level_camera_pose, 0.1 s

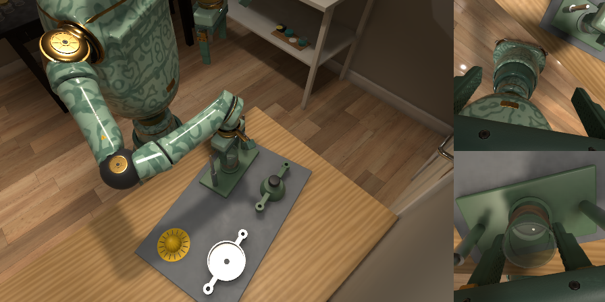R -26 732 482, -1 100 0, -55 -1 -83, 55. L -56 476 672, 0 100 0, -34 0 -94, 110. Base. Camera 826, -4 83 56, 100 5 0
R493683371499600500445499417055 L486619418500600500466500406110 B500500500

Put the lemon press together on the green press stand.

R493685370499600500445499417047
